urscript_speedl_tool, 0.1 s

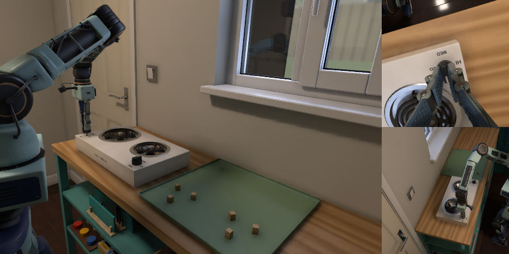R -457 347 1091, 0 100 0, -72 0 70, 12. Base. Camera 470, 1 30 96, 100 -4 0

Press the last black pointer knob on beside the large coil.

speedl(in_tool([-0.005, -0.004, 0.042, 0.00, 0.00, 0.00]), a=5)
rq_move(255)
set_base([0.000, 0.000, 0.00])
